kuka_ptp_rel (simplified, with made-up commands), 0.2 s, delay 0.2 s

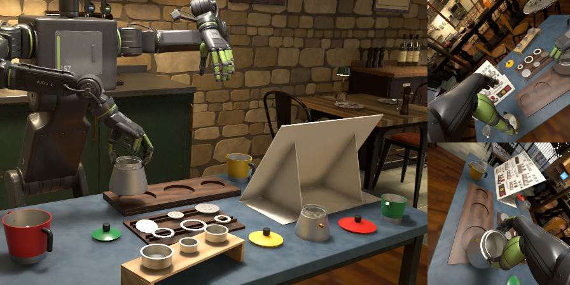R joints 82 35 -93 94 84 -46 -1, 515 -46 139, -1 0 -100, 50 87 -1, 65, tips 15 8 125, 24 87 126, 6 88 126, -10 42 56, -22 41 51. L joints 96 66 -70 117 80 -85 41, 461 264 352, -1 1 -100, -99 17 1, 96, tips 15 12 123, 21 -106 124, 4 -106 125, -13 -107 122, -28 -104 102. Torso joints 475. Base. Camera 1728 -745 567, -75 61 -26, 62 78 6

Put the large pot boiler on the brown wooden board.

R: PTP_REL {A1 -0.36, A2 -0.95, A3 -0.08, A4 -0.56, A5 -0.69, A6 0.19, A7 0.62}
R: GRIP(49.8)
L: PTP_REL {A1 0.02, A2 -0.04, A3 0.00, A4 0.02, A5 -0.01, A6 -0.04, A7 0.05}
